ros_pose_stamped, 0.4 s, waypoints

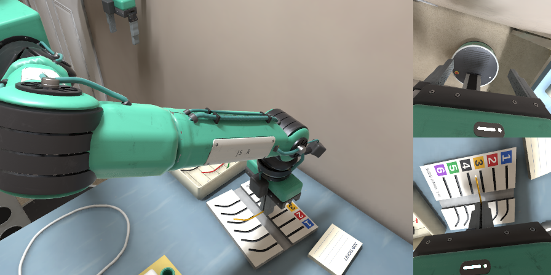R 291 -688 860, 1 0 -100, -23 -97 0, 2. L 424 -18 990, 0 0 -100, 0 -100 0, 110. Camera -100 -888 1441, 53 52 -67, 70 -72 0
right_pose: {position: {x: 0.2913, y: -0.6877, z: 0.8595}, orientation: {x: 0.993, y: -0.117, z: 0.004, w: 0.002}}
right_gripper: {position: 0.0019}
left_pose: {position: {x: 0.4237, y: -0.0178, z: 0.9897}, orientation: {x: -1.000, y: 0.000, z: 0.001, w: 0.001}}
left_gripper: {position: 0.1100}

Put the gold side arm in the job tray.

right_pose: {position: {x: 0.3034, y: -0.6139, z: 0.8916}, orientation: {x: 0.995, y: -0.097, z: 0.004, w: 0.004}}
right_gripper: {position: 0.0000}
left_pose: {position: {x: 0.4237, y: -0.0173, z: 0.9898}, orientation: {x: -1.000, y: 0.000, z: 0.001, w: 0.000}}
